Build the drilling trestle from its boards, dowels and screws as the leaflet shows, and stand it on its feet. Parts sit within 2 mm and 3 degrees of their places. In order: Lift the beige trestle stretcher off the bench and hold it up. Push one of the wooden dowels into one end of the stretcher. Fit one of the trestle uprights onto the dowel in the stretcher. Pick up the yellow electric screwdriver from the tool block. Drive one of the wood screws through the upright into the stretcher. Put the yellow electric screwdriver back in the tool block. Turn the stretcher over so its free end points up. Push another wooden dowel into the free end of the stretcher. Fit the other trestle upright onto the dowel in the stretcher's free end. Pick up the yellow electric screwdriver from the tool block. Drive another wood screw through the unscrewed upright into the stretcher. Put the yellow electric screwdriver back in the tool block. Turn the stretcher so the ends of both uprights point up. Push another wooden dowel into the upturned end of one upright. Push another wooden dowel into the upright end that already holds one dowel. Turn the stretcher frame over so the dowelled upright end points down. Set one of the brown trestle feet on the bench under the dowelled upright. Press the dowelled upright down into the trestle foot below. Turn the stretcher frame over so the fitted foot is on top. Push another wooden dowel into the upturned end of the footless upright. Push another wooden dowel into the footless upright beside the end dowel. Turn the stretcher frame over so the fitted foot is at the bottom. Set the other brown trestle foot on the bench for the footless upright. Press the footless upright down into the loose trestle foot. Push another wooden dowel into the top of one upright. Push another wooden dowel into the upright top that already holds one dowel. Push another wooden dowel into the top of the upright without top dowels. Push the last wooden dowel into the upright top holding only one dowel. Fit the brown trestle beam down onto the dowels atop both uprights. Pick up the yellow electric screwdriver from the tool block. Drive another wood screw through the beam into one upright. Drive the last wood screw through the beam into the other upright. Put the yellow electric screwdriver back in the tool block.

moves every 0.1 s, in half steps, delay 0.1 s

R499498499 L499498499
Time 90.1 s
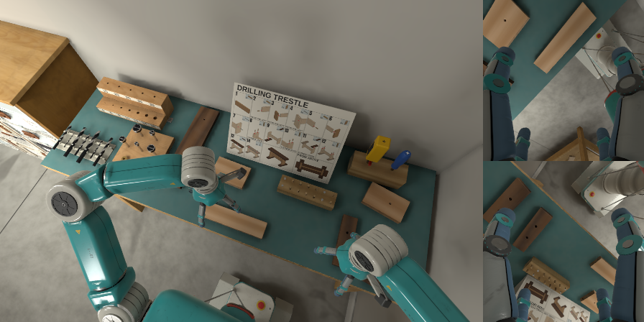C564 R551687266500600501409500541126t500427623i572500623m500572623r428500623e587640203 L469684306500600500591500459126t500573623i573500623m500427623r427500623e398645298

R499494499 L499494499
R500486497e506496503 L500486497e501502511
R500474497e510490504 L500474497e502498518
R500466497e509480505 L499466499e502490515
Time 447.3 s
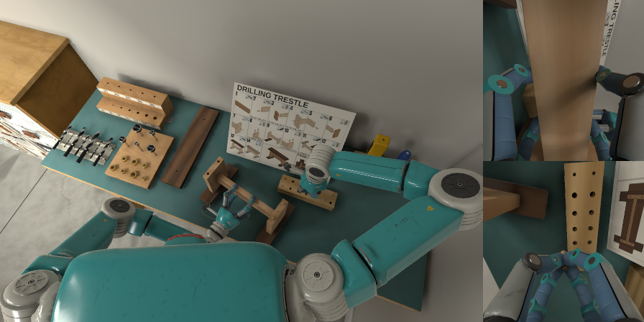C564 R537720328500600500595500532001t500494622i507500622m500509623r493500622e594638293 L487732326558503581443430543078t500548623i544500623m500457622r451500622e391703301

R427452509500504500500 Li440495464m508558461r554497474
R424452509500506500500 Li440495464m508558462r554497474
R416452510500506500500 Li440495464m508558462r554497474
R409456511500506500500 Li440495463m508558461r554497474
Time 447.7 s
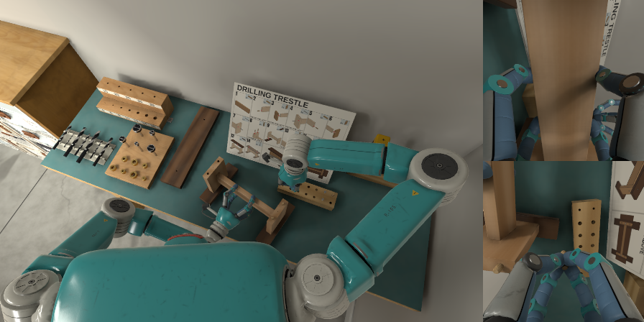C564 R520710330500600500596500528001t500494622i507500622m500509623r493500622e584637304 L487732326558502581443430543078t500548623i544500623m500457622r451500622e391703301

R403464512500506500500e427492566 Li440495463m508558461r554497474
R399472513501506501500e418492563 Li440495463m508558461r554497474
R397478512501506501500 Li440495464m508558462r554497474
R394482512501506501500i473501479m500471476r528501478 L500494497i440495464m508558462r554497474
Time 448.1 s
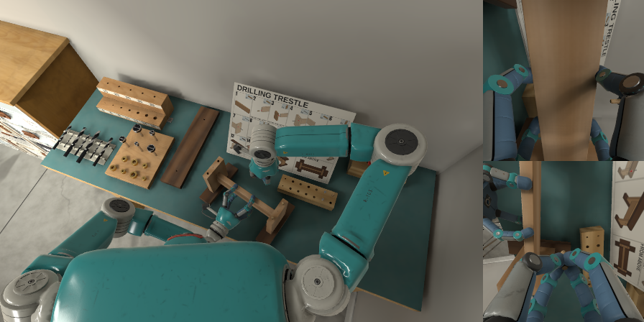C564 R500704333500600500597500524001t500494622i507500622m500509623r493500622e572636315 L487732326558502581443430543078t500548623i544500623m500457622r451500622e391703301

R396484513500506500500t500517488i473501479r528501478 Li440495463m508558461r554497474
R396484513500504500500i473501479r528501478 Li440495463m508558461r554497474
R397482512501504501500i473501478r528501478 Li440495463m508558461r554497474
R401484510503506500500i473501478r528501478 Li440495464m508558462r554497474
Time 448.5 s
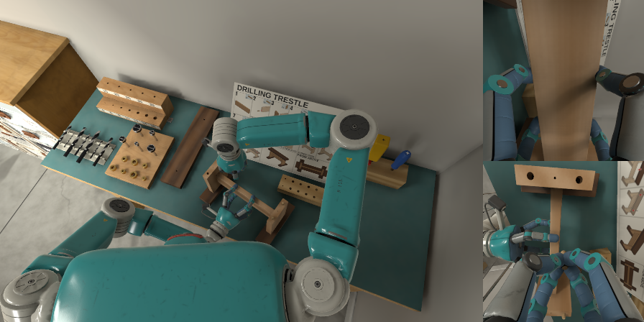C564 R475701337500600500598500520001t500494622i507500622m500509622r493500622e546637327 L487732326558503581443430543078t500548623i544500623m500457622r451500622e391703301

R410490510503506500500i473501478r528501478 Li440495464m508558462r554497474
R425498508500504500500i473502478r528501478 Li440495463m508558461r554497474
R446506505i473502478r528502478 Li440495463m508558461r554497474
R468512503501502501500i473502478r528502478 Li440495463m508558461r554497474
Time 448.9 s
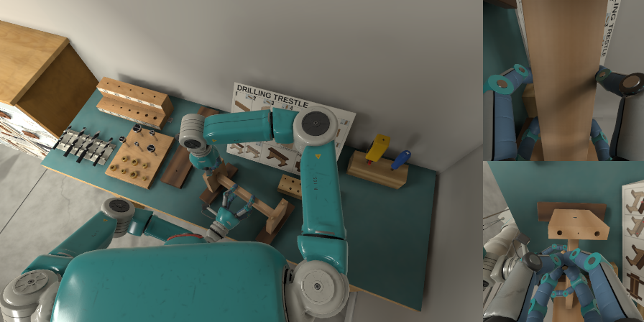C564 R458701339501600500599499517001t500494622i507500622m500509622r493500622e529638330 L487732326558502581443430543078t500548623i544500623m500457622r451500622e391703301

R484512499i473502478r528502478 Li440495464m508558462r554497474
R497510497i473502478r528502478 Li440495464m508558462r554497474
R501504499i473502479m500470476r528502479 Li440495463m508558461r554497474
Ri473502479r528502479 Li440495463m508558461r554497474
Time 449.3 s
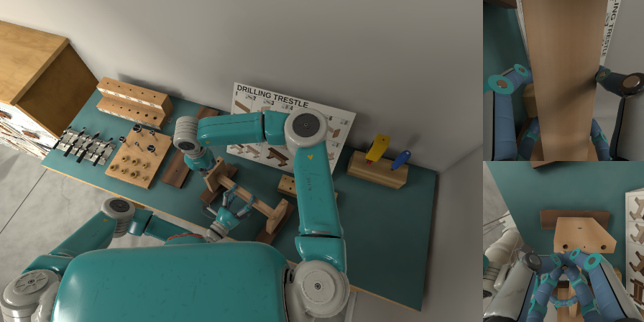C564 R456703340500600500599500516001t500494622i507500622m500509622r493500622e527640330 L487732326558502581443430543078t500548623i544500623m500457622r451500622e391703301

Ri473502479r528502478 Li440495463m508558461r554497474
Ri473502479r528502478 Li440495464m508558462r554497474
Ri473502479r528502478 L500496497i440495464m508558462r554497474
Ri473502479r528502478 L500500497i440495463m508558461r554497474
Ri473502479r528502478 L500504497i440495463m508558461r554497474
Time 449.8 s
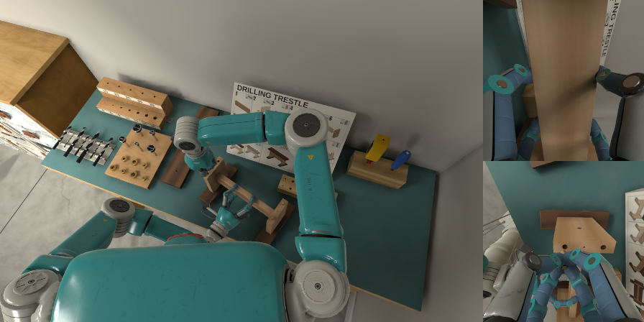C564 R456703340500600500599500516001t500494622i507500622m500509622r493500622e527640330 L487732326558502581443430543078t500548623i544500623m500457622r451500622e391703301

Ri473502478m499470475r528502478 L500506497i440495463m508558461r554497474
Ri473502479r528502478 L500506497i440495464m508558462r554497474
Ri473502479r528502478 L500506497i440495464m508558462r554497474
Ri473502479r528502478 L500506497i440495463m508558461r554497474
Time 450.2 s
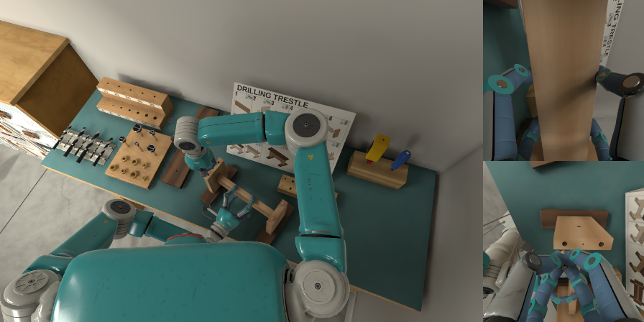C564 R456703340500600500599500516001t500494622i507500622m500509622r493500622e527640330 L487734326558502581443430543078t500548623i544500623m500457622r451500622e392704300

Ri473502479m499470475r528502478 L500506497i440495463m508558461r554497474
Ri473502479m499470475r528502478 L500494497500500500500i440495464m508558461r554497474
Ri473502479m499470475r528502478 Li440495464m508557462r554497474
Ri473502479m499470475r528502478 Li440495463m508558461r554497474
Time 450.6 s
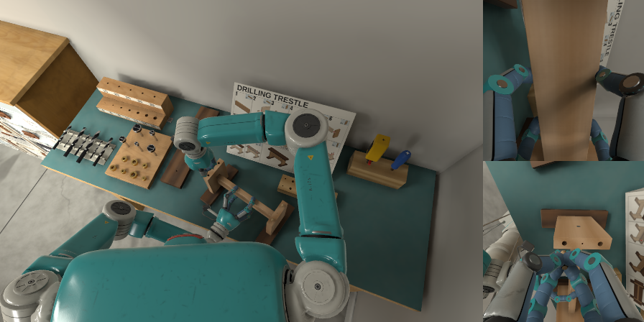C564 R456703340500600500599500516001t500494622i507500622m500509622r493500622e527640330 L487735326558502581443429542078t500548623i544500623m500457622r451500622e392704299

Ri473502479m499470475r528502478 Li440495463m508558461r554497474
Ri473502479m499470475r528502478 Li440495463m508558461r554497474
Ri473502479m499470475r528502478 Li440495463m508558461r554497474
Ri473503479m499470475r528502478 Li440495463m508558461r554497474
R500500497i473503479m499470475r528503478 Li440495463m508558461r554497474
R500504497i473503479m499470475r528503478 Li440495463m508558461r554497474
R500508497i473503479m499470475r528503478 Li440495463m508558461r554497474
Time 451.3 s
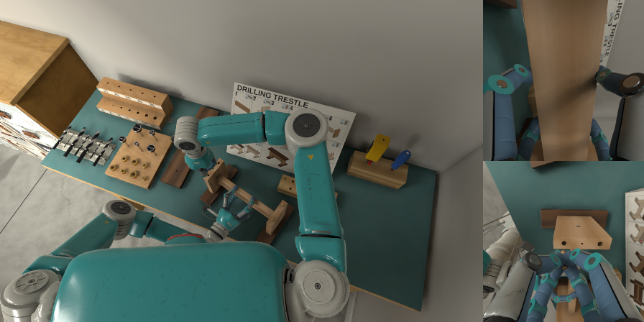C564 R456704340500600500599500516001t500494622i507500622m500509622r493500622e527640330 L487735326558502581443429542078t500548623i544500623m500457622r451500622e392704299

R501508499i473503479m499470475r528503478 Li440495463m508558461r554497474
R501506499i473503479m499470475r528503478 Li440495463m508558461r554497474
R500506497i473503479m499470475r528503478 Li440495463m508558461r554497474
R501506496i473503479m499470475r528503478 Li440495463m508558461r554497474
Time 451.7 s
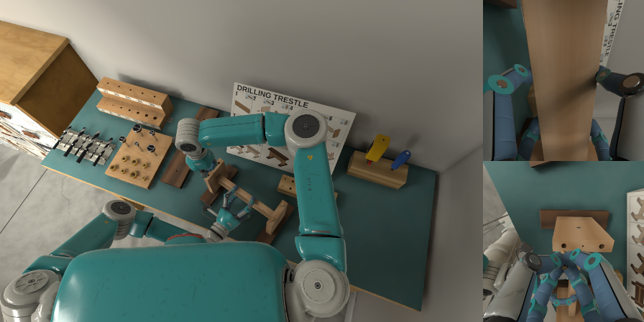C564 R456706340500600500599500516001t500494622i507500622m500509622r493500622e527641330 L487735326558502581443429542078t500548623i544500623m500457622r451500622e392704299

R501506496i473503479m499470475r528503478 Li440495463m508558461r554497474
R501508499i473503479m499470475r528503478 Li440495463m508558461r554497474
R500508497i473503479m499470475r528503478 Li440495463m508558461r554497474
R500508497t500516489i473503479m499470475r528503478 Li440495463m508558461r554497474
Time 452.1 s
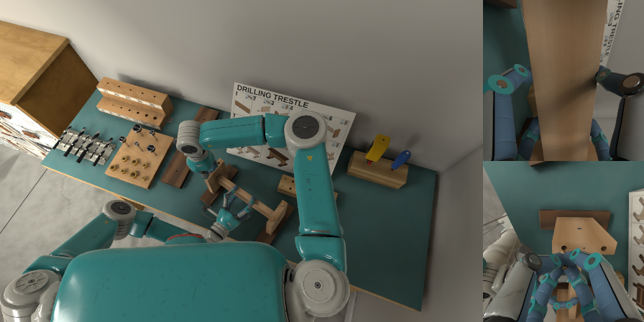C564 R456708340500600500599500516001t500494622i507500622m500509622r493500622e527643330 L487735326558502581443430542078t500548623i544500623m500457622r451500622e392704299

R500508497i473503479r528503478 Li440495463m508558461r554497474
R500508497i473503479r528503478 Li440495463m508558461r554497474
R500508497i473503479m499470474r528503478 Li440495463m508558461r554497474
R500508497i473503479m499470474r528503478 Li440495463m508558461r554497474
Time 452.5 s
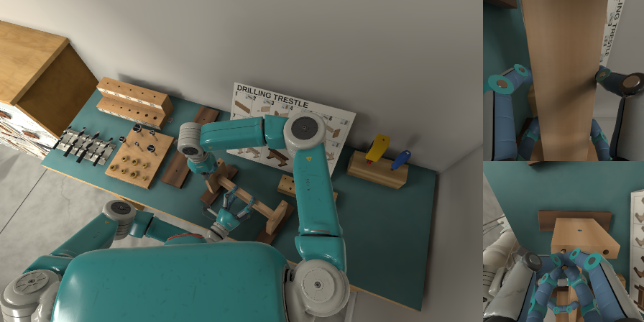C564 R456710340500600500599500516002t500494622i507500622m500509622r492500622e527644330 L487735326558502581443430542078t500548623i544500623m500457622r451500622e392704299

R500508497i473503479m499470475r528503478 Li440495463m508558461r554497474
R501512496i473503479m499470475r528503478 Li440495463m508558461r554497474
R503514497i473503479m499470475r528503478 Li440495463m508558461r554497474
R503512497i473503479m499470475r528503478 Li440495463m508558461r554497474
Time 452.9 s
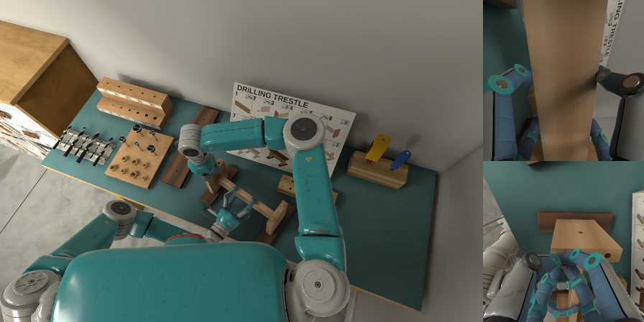C564 R456712340500600501599500516001t500494622i507500622m500509622r493500622e527645330 L487735326558502581443429542078t500548623i544500623m500457622r451500622e392704299

R500496497i473503479m499470475r528503478 Li440495463m508558461r554496474
Ri473503479m499470475r528503478 Li440495463m508558461r554496474
Ri473503479m499470475r528503478 Li440495463m508558461r554496474
Ri473503479m499470475r528503478 Li440495463m508558461r554496474
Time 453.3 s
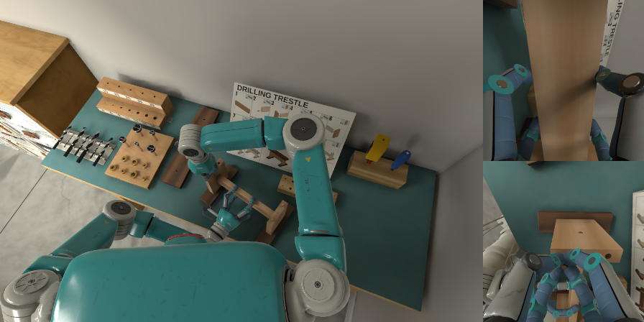C564 R456712340500600500599500516001t500494622i507500622m500509622r493500622e527645330 L487735326558502581443429542078t500548623i544500623m500457622r451500622e392704299

Ri473503479m499470475r528503478 Li440495463m508558461r554496474
Ri473503479m499470475r528503478 Li440495463m508558461r554496474
Rt500510494i484502490m499482488r517502489 Li440495463m508558461r554496474
R503498497t500501499i498500499m500498499r502500499 Li440495463m508558461r554496474
Rt500499500i501500500m500501500r499500500 Li440495463m508558461r554496474
Rt500498500i502500500m500502500r497500500 Li440495463m508558461r554496474
R500496497t500497500i503500500m500503500r497500500 Li440495463m508558461r554496474
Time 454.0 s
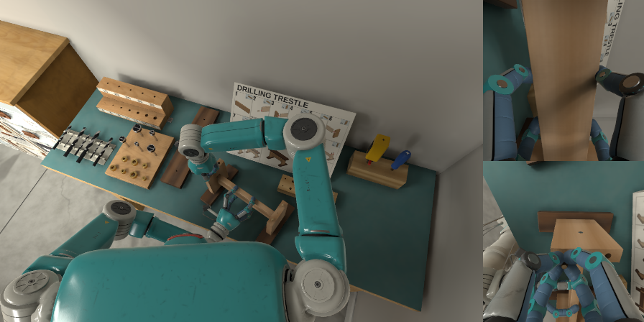C564 R457712340500600500599500516006t500491623i510500623m500511622r490500623e527645330 L487735326558502581443429542078t500548623i544500623m500457622r451500622e392704299

R500494497t500493500i507500500m500507500r493500500 Li440495463m508558461r554496474
R500488497t500482499i517500499m500516500r484500500 Li440495463m508558461r554496474
R501478499t500476500i523500499m500523500r477500500 Li440495463m508558461r554496474
R501474496i520500500m500519500 Li440495463m508558461r554496474
R502476491t500489501m500512501 Li440495463m508558461r554496474
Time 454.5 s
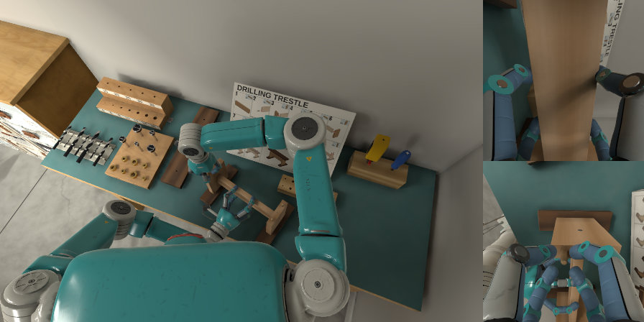C564 R457709340500600500599500516041t500472623i526500622m500526623r475500623e528643330 L487735326558502581443430542078t500548623i544500623m500457622r451500622e392704299

R503482484 Li440495463m508558461r554496474
R505488477 Li440495463m508558461r554496474
R504492471m500501500 Li440495463m508558461r554496474
R504496471 Li440495463m508558461r554496474
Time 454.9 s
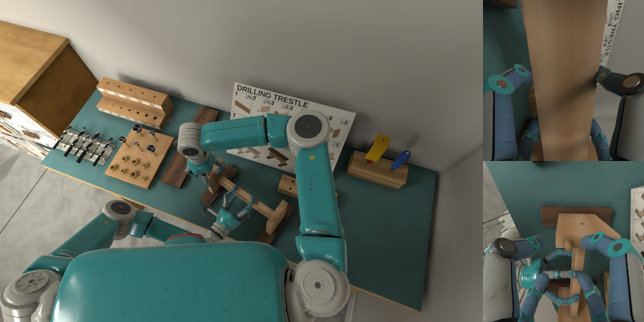C564 R458707336500600500599500516056t500465623i535500623m500534623r466500623e529641330 L487735326558502581443430542078t500548623i544500623m500457622r451500622e392704299

R503498473 Li440495463m508558461r554496474
R502500480 Li440495463m508558461r554496474
R501500487 Li440495463m508558461r554496474
R501500493 Li440495463m508558461r554496474
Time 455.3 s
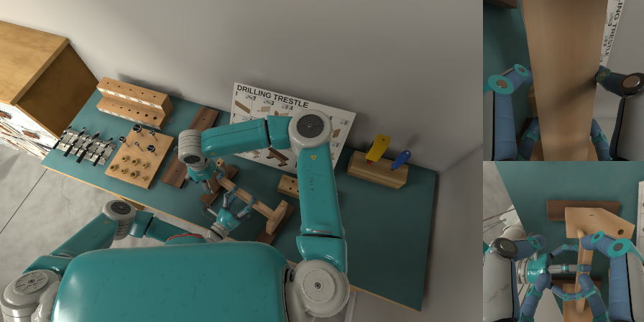C564 R458707332500600500599500516056t500465623i535500623m500535623r466500623e530641330 L487735326558502581443430542078t500548623i544500623m500457622r451500622e392704299

Li440495463m508558461r554496474
Li440495463m508558461r554496474
Li440495463m508558461r554496474
R500498497 Li440495463m508558461r554496474
R500504497 Li440495463m508558461r554496474
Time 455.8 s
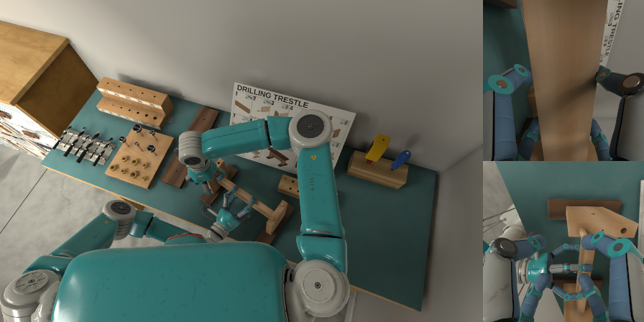C564 R458707331500600500599500516056t500465623i535500623m500535623r466500623e530641330 L487735326558502581443430542078t500548623i544500623m500457622r451500622e392704299

R498508496 Li440495463m508558461r554496474
R498512496 Li440495463m508558461r554496474
R500512497 Li440495463m508558461r554496474
R501516496 Li440495463m508558461r554496474
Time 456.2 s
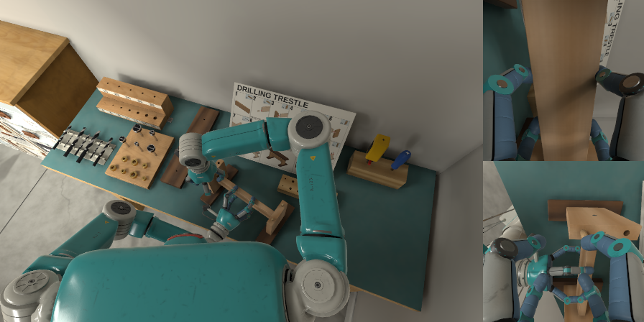C564 R458709331500600501599500516056t500465623i534500622m500535623r466500623e529642330 L487735326558502581443430542078t500548623i544500623m500457622r451500622e392704299

R501520496i501500502 Li440495463m508558461r554496474
R501524493i502500503 Li440495463m508558461r554496474
R501528493 Li440495463m508558461r554496474
R501532493i504500504 Li440495463m508558461r554496474
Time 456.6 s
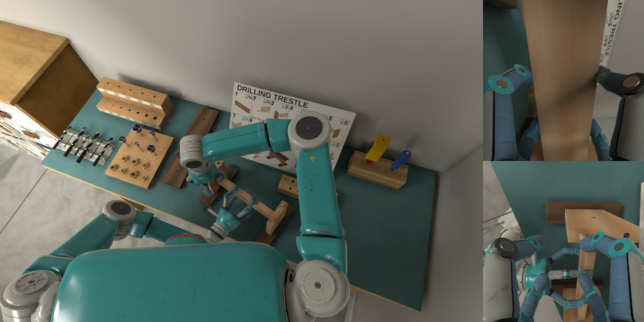C564 R458710332499600503599500516056t500465623i533500620m500535623r466500623e529643330 L487735326558502581443429542078t500548623i544500623m500457622r451500622e392704299

R501532493 Li440495463m508558461r554496474
R502532491i506500506 Li440495463m508558461r554496474
R502532491 Li440495463m508558461r554496474
Ri508500507 Li440495463m508558461r554496474
